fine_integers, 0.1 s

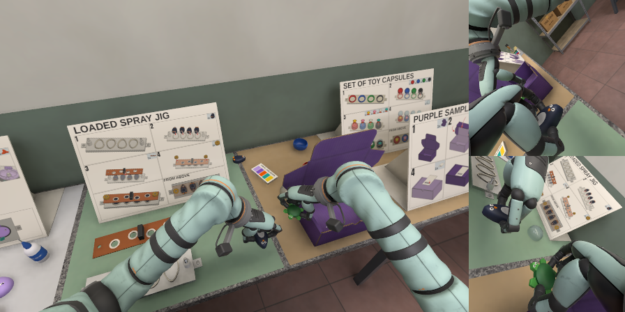R 485 -83 896, 1 1 -100, 50 87 2, 19, tips 14 17 91, 14 60 91, 5 37 53. L 400 -1 889, 1 -2 -100, -37 93 -2, 16, tips 14 -20 90, 14 -60 92, 5 -37 53. Base. Camera 128 14 1408, 73 12 -67, 15 -99 -1
48469,-8298,89619,8055,30253,221,1922,1410,1688,9073,1411,6000,9117,533,3740,5338,40045,-136,88863,-5906,30796,-291,1593,1386,-1987,9048,1427,-5952,9157,543,-3730,5346,0,0,0

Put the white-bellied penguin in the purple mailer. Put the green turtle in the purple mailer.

48777,-13385,90712,6083,30775,211,398,1431,2186,8923,1510,5320,8916,534,3697,5363,39461,-1827,89756,-8306,30220,-254,137,1486,-2388,8948,1477,-5502,8957,542,-3781,5291,1,0,1
